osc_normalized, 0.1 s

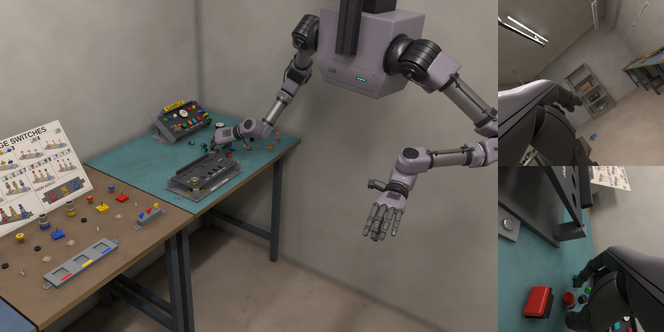R 169 -617 29, -14 -65 -75, 91 -39 16, 22, tips 15 21 125, 23 72 126, 5 44 75, -11 40 66, -27 38 60. L 378 374 228, 60 22 -77, -72 -26 -64, 96, tips 15 12 123, 26 -105 124, 5 -106 125, -16 -106 122, -40 -102 103. Base. Camera 1256 893 981, -56 -67 -49, -77 64 1

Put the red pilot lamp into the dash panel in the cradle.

[0.002, 0.001, -0.017, 0.000, 0.000, 0.000, 0.72, 0.000, 0.010, 0.000, -0.003, -0.009, 0.000, 0.000, 0.000, 0.000, 0.000, 0.000, 0.000, 0.000, 0.000, 0.000, 0.000, 0.000, 0.000, 0.000, 0.000, 0.000, -1.00, 0.000, 0.000, 0.000, 0.000, 0.000, 0.000, 0.000, 0.000, 0.000, 0.000, 0.000, 0.000, 0.000, 0.000, 0.000, 0.000, 0.000, 0.000]
